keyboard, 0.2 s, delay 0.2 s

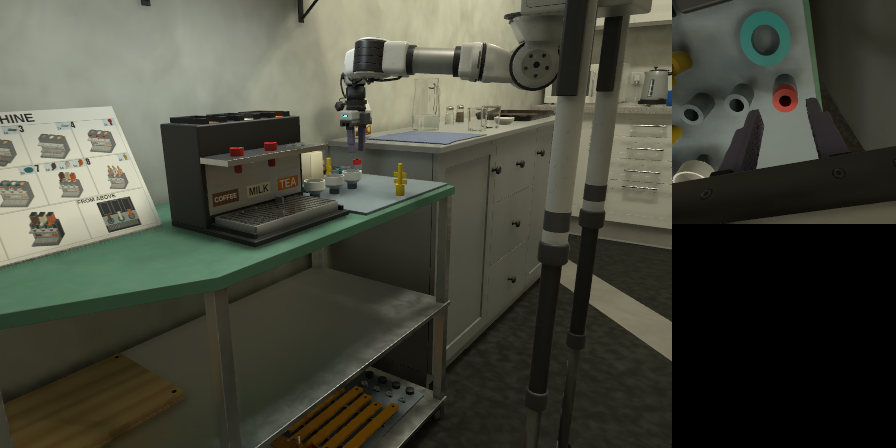R 62 205 1622, 0 100 0, 62 0 78, 43. Base. Camera 1103, -1 27 96, 100 3 0

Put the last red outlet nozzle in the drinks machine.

> d1 f11
